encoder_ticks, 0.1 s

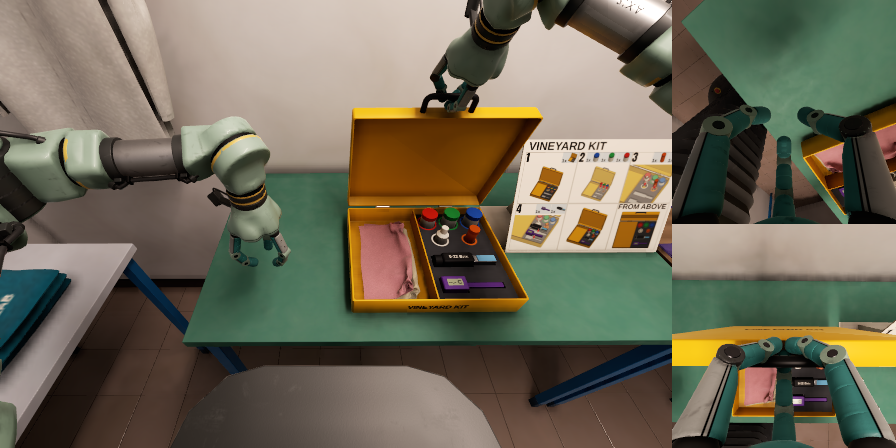R joints 107 35 -84 80 -134 102 -48, 675 -229 389, 53 0 -85, -41 -87 -27, 4, tips 0 -11 146, 9 5 146, -8 5 146. L joints 94 36 -95 113 -121 104 45, 451 141 169, 0 0 -100, 100 1 0, 35, tips 0 26 146, 22 -13 147, -22 -13 147. Torso joints 403. Base. Head 0 46. Camera 108 0 618, 69 0 -72, 0 -100 0
3264,2448,1092,2957,529,3207,1507,4,0,-11,146,9,5,146,-8,5,146,3115,2453,967,3333,669,3232,2560,35,0,26,146,22,-13,147,-22,-13,147,403,0,0,2048,2047,2571

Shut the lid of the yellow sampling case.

3277,2493,1082,3063,548,3262,1540,7,0,-12,146,9,5,146,-10,6,147,3115,2453,967,3332,669,3233,2560,35,0,25,146,23,-13,147,-23,-13,146,403,0,0,2048,2048,2571
